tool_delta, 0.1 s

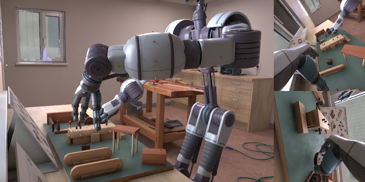R -191 376 1300, -56 73 38, -57 -2 -82, 30, tips 20 23 153, 22 91 155, 9 56 79. L -169 246 848, -1 100 0, 61 1 -80, 119, tips 21 14 152, 30 -130 154, 6 -130 154. Base. Camera 437, 0 15 99, 100 -3 0

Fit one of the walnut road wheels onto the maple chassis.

R488505480505522505485t502520496i503480496m500500500 L500500502500500500500 B500500500
